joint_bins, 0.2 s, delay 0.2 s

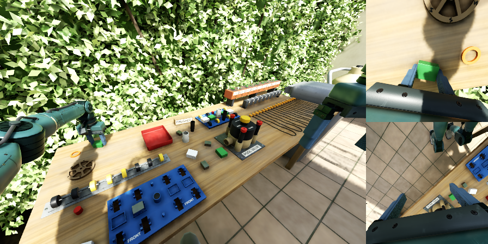R joints 136 70 -101 116 -61 111 -130, 330 -312 286, 0 0 -100, 0 100 0, 110. L joints 89 36 -114 25 112 -80 -4, 594 480 16, -1 0 -100, -15 99 1, 46. Torso joints 292. Base. Camera 119 4 462, 85 4 -53, 5 -100 0

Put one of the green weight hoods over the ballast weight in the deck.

128 128 128 128 128 128 128 255 139 136 128 146 123 123 138 84 128 128 128 128
